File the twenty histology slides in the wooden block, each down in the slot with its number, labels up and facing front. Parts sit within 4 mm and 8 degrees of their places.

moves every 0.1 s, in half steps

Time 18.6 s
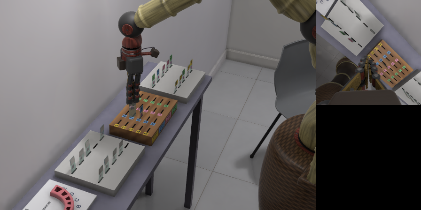C534 R487718577500600500470500595000e575597551

R519496545502578502500
R519496545500578500500
R519496547500576500500
R517498548500576500500
R517496548502578500500
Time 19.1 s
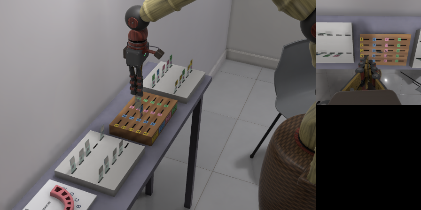C534 R491718590500600500541500591000e577597556

R519496547502578500500
R519496545500576502500
R519496547500576502500
R519496547502578502500
R519496547502578500500
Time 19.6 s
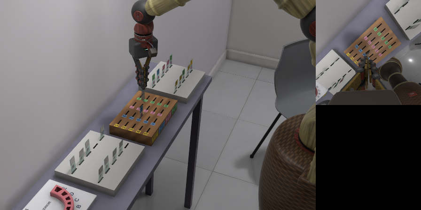C534 R495718602500600500589500546000e579598562

R519496545500576500500
R519498547500576502500
R519504545500574502500
R518514541502570500500
R513530534502556500500
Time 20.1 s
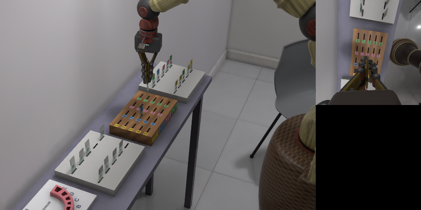C534 R500721615500600500596500473000e580600568

R510546521500536500500
R506552511500520502500
R505548503
R506536499
R504518499500500500500
